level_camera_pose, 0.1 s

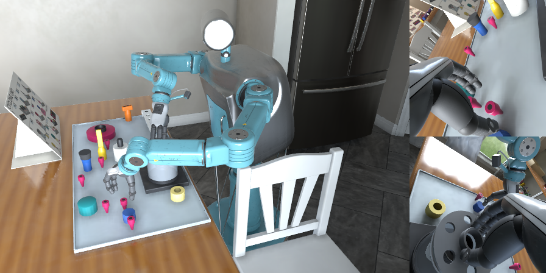R -156 636 1104, -1 100 0, -24 0 -97, 35, tips 15 20 124, 22 70 125, 4 70 126. L -266 723 926, 0 100 0, 85 0 -53, 61, tips 15 -9 125, 21 -85 125, 4 -85 126. Base. Camera 804, 0 49 87, 100 0 0
R461659526499600500476500403035t500500500i500500500m500500500 L433681481500600500585500447061t500500500i500500500m500500500 B500500500

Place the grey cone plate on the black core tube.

R461661526498600500476499403021t500504500i499497500m500497499
